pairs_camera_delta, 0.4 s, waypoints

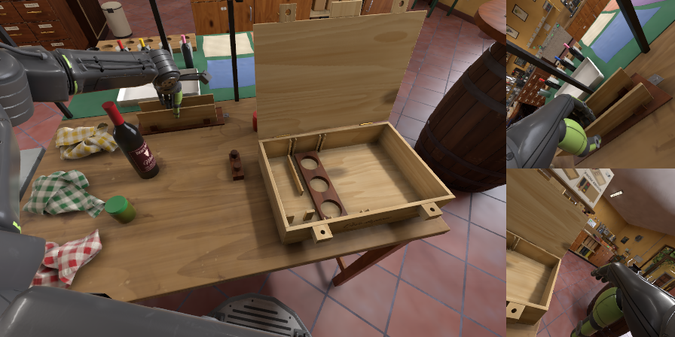R 502 8 376, 3 24 97, 5 -97 23, 96, tips 15 -12 123, 21 106 124, 4 106 125, -13 107 122, -28 104 102. L -251 -191 725, -17 63 76, 20 78 -60, 25, tips 15 -27 125, 21 -67 125, 4 -67 125, -12 -68 122, -27 -70 109. Base. Head 10 52. Camera 528, 0 -61 -79

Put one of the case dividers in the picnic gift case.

R: position x=+0 y=+0 z=+0 rotation rx=+0.1 ry=+0.0 rz=+0.0 thumb thumb_x=+0 thumb_y=+0 thumb_z=+0 index index_x=+0 index_y=+0 index_z=+0 ring ring_x=+0 ring_y=+0 ring_z=+0 | L: position x=+0 y=+0 z=+0 rotation rx=+0.0 ry=+0.0 rz=+0.0 grip=-10 thumb thumb_x=+0 thumb_y=-4 thumb_z=+0 index index_x=+0 index_y=+6 index_z=+0 middle middle_x=+0 middle_y=+5 middle_z=+0 ring ring_x=+0 ring_y=+5 ring_z=+0 little little_x=+0 little_y=+5 little_z=+0
